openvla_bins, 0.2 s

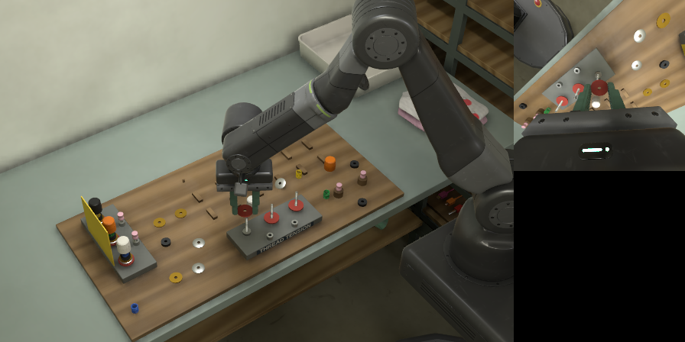R -25 76 1635, 0 71 71, -100 3 -2, 31. Base. Camera 2091, 0 -71 -70

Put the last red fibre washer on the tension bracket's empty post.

130 133 128 127 128 128 66 128 128 128
